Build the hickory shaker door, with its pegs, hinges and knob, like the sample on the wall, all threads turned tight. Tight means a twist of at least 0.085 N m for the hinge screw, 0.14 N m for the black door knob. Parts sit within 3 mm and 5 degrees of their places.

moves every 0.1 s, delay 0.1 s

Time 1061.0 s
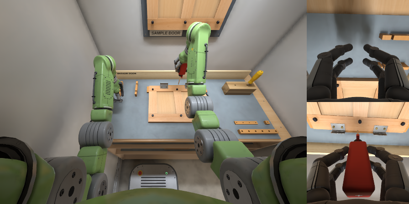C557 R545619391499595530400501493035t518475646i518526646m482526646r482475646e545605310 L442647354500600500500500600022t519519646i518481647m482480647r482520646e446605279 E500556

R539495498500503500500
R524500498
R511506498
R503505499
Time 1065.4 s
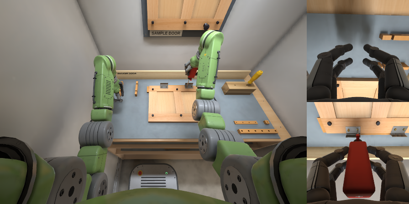C557 R560627392500595531400500497035t518475646i518526645m482526646r482475646e554610309 L442647355500600500500500600022t519519646i518481647m482480647r482520646e446605281 E500556

hold
Ri500457478
hold
R500507498
R500502499
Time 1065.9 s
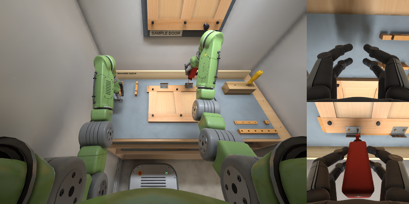C557 R560627392499595531400501496035t518475646i518525645m482526646r482475646e554610309 L442647355500600500500500600022t519519646i518481647m482480647r482520646e446605280 E500556

R500500499499500500500
R500500498500497500500
R500500498500496500500
R500500498500495500500
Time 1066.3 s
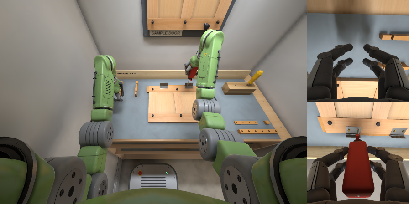C557 R560626392499595530400501493035t518475646i518526645m482526646r482475646e554609308 L442647354500600500500500600022t519519646i518481647m482480647r482520646e446605280 E500556

R500496498500496500500
R500489498500498500500
R503483499500500500500i500455476
R508482499500503500500
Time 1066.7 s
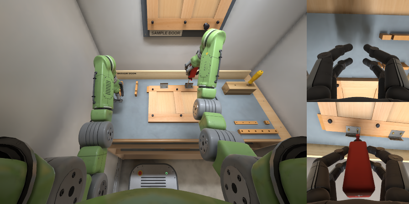C557 R560626391497595530401500488035t518475646i518526646m482526646r482475646e554608309 L442647354500600500500500600022t519519646i518481647m482480647r482520646e446605279 E500556

R515484498501505500500
R521487497500506500500
R520493498500506500500
R511502499
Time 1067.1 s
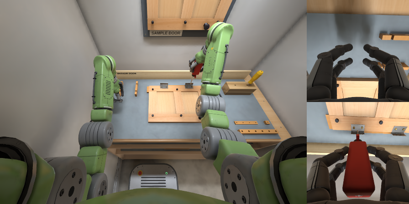C557 R565620391498595530400500493035t518475646i518526646m482526646r482475646e558604310 L442647354500600500500500600022t519519646i518481647m482480647r482520646e446605279 E500556

R504506498
R500502498
hold
hold
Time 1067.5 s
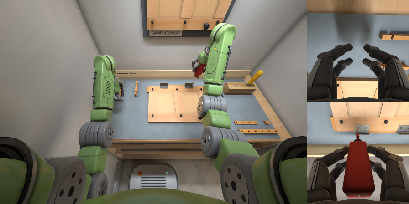C557 R569621391499595530400500497035t518475646i518526646m482526646r482475646e558605310 L442647354500600500500500600022t519519646i518481647m482480647r482520646e445605279 E500556

hold
R499503498
R498508499500501501500
R498508499
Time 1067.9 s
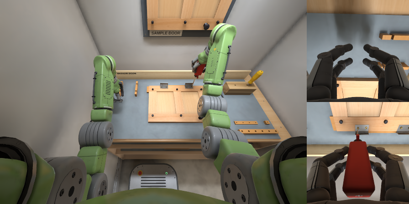C557 R569621392500595530400500497035t518475646i518526646m482526646r482475646e559605310 L442647354500600500500500600022t519519646i518481647m482480647r482520646e446605279 E500556

R499504499
R500504498
R500504498
R499506498
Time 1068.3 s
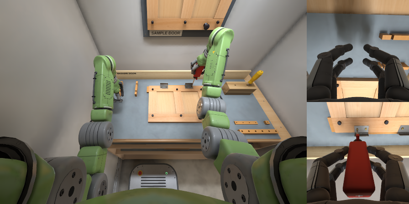C557 R569625392499595530400500498035t518475646i518526646m482526646r482475646e558607309 L442647354500600500500500600022t519519646i518481647m482480647r482520646e446605279 E500556

R499508498
R500510499
R500510499
R500510499
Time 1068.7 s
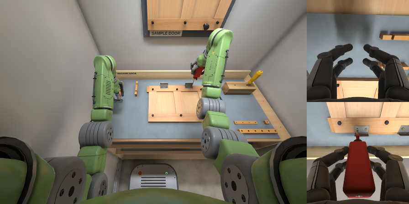C557 R569625392499595531400500498035t518475646i518526645m482526646r482475646e559608310 L442647355500600500500500600022t519519646i518481647m482480647r482520646e446605280 E500556

hold
hold
R500511498
hold
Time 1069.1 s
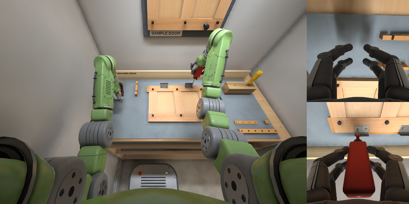C557 R569625393500595531400500498035t518475646i518526645m482526646r482475646e559608310 L442647355500600500500500600022t519519646i518481647m482480647r482520646e446605281 E500556

hold
R500511499
hold
hold
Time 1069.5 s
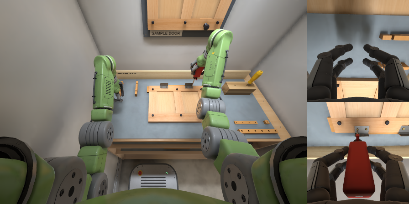C557 R569625393500595531400500498035t518475646i518526645m482526646r482475646e559608310 L442647355500600500500500600022t519519646i518481647m482480647r482520646e446605281 E500556

R500511498
hold
hold
R500511499
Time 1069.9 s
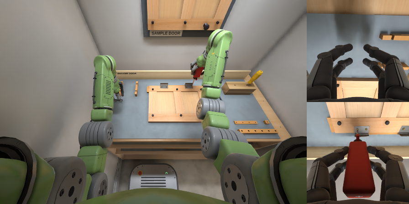C557 R569626393500595531400500498035t518475646i518526645m482526646r482475646e559608310 L442647355500600500500500600022t519519646i518481647m482480647r482520646e446605281 E500556

hold
hold
R500511498
hold
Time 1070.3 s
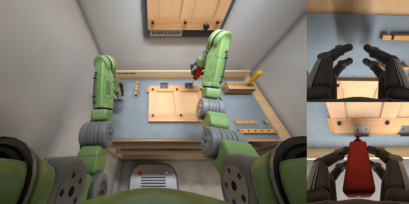C557 R569626393499595531400500498035t518475646i518526645m482526646r482475646e559608310 L442647355500600500500500600022t519519646i518481647m482480647r482520646e446605281 E500556

hold
hold
R500509499
hold
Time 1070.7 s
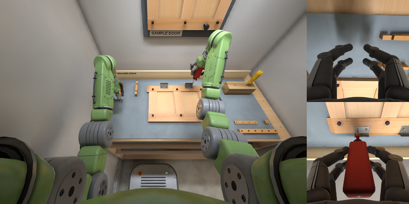C557 R569627393499595531400500498035t518475646i518526645m482526646r482475646e559609309 L442647355500600500500500600022t519519646i518481647m482480647r482520646e446605280 E500556

hold
hold
hold
hold
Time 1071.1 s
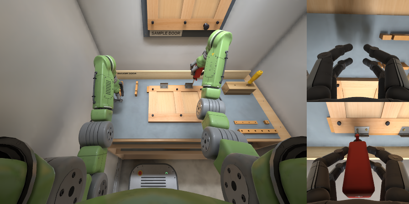C557 R569627393499595531400500497035t518475646i518526645m482526646r482476646e559608309 L442647355500600500500500600022t519519646i518481647m482480647r482520646e446605281 E500556

Ri500457478
hold
R500506498
R500502498
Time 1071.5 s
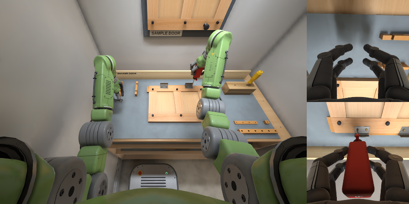C557 R569627393499595531400500496035t518475646i518525645m482526646r482476646e559608309 L442647355500600500500500600022t519519646i518481647m482480647r482520646e446605280 E500556

R500500498499500501500
R500500498500498500500
R500500498500496500500
R499500498500495501500
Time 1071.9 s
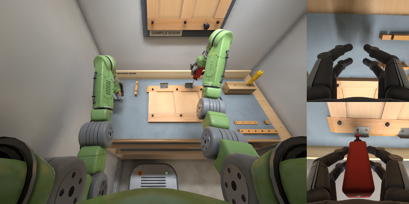C557 R569626392498595530400500494035t518475646i518526645m482526646r482475646e559608309 L442647354500600500500500600022t519519646i518481647m482480647r482520646e446605279 E500556

R499495498500496501500
R500487498i500455477
R507481498501500500500
R518482497501501500500
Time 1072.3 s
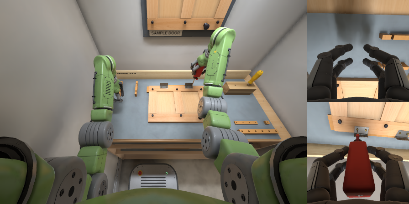C557 R569625392496596529401500488035t518475646i518526646m482526646r482475646e559606309 L442647354500600500500500600022t519519646i518481647m482480647r482520646e446605279 E500556

R531486495
R544488494500502500500
R551489494
R553489495500502500500
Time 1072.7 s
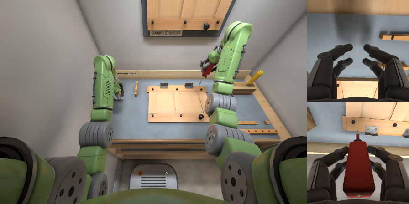C557 R585618390497595530400500490035t518475646i518526646m482526646r482475646e566602310 L442647354500600500500500600022t519519646i518481647m482480647r482520646e446605279 E500556

R552489495500502499500
R551488494500502499500
R550488494501502500500
R551488494501503500500
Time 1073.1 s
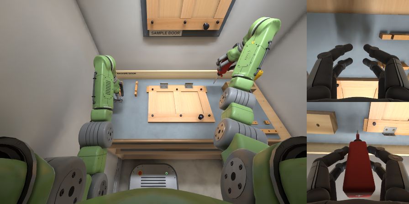C557 R608614389497596529400500493035t518475646i518526646m482526646r482475646e578594310 L442647354500600500500500600022t519519646i518481647m482480647r482520646e445605279 E500556

R552488494
R551488494501502499500
R547489494501502499500
R542489495500502499500
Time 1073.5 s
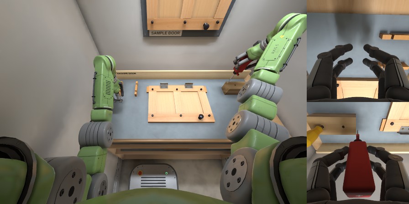C557 R631611387498595530400499496035t518475646i518526646m482526646r482475646e591582309 L442647354500600500500500600022t519519646i518481647m482480647r482520646e445605279 E500556

R530494496
R515502497501501499500
R504505498
hold
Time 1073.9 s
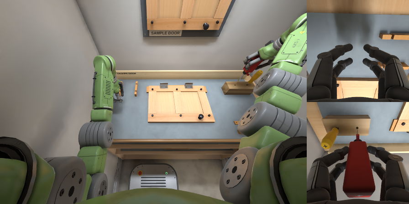C557 R642611386498595530400499497035t518475646i518526646m482526646r482475646e597570308 L441647354500600500500500600022t519519646i518481647m482480647r482520646e445605279 E500556

hold
hold
hold
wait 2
R497497497
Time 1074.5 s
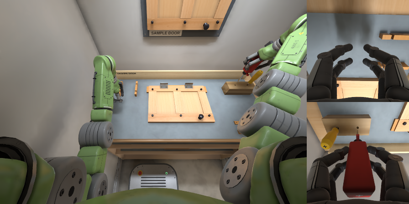C557 R642611387499595530400500498035t518475646i518526646m482526646r482475646e597571308 L442647354500600500500500600022t519519646i518481647m482480647r482520646e445605279 E500556

hold
R497498497
hold
hold
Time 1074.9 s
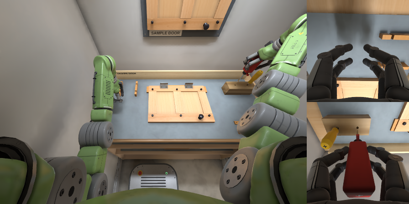C557 R642611386499595530400500498035t518475646i518526646m482526646r482475646e597571308 L442647354500600500500500600022t519519646i518481647m482480647r482520646e445605279 E500556

R498502496
R498506494
R498507495
R499506497
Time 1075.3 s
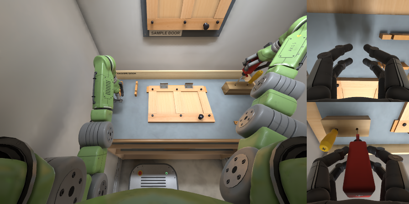C557 R642613386499595530400500498035t518475646i518526646m482526646r482475646e597574307 L442647354500600500500500600022t519519646i518481647m482480647r482520646e445605279 E500556

R498508498
R498511498
R498516498
R498524497
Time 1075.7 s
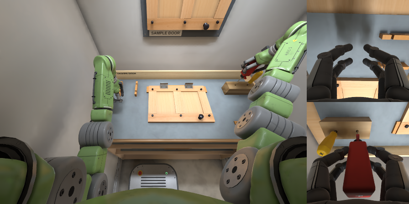C557 R642617386499595530400500497035t518475646i518526646m482526646r482475646e597577307 L442647354500600500500500600022t519519646i518481647m482480647r482520646e445605279 E500556

R499524499
R499518499
R498512498500500500500
R497507497i500455476
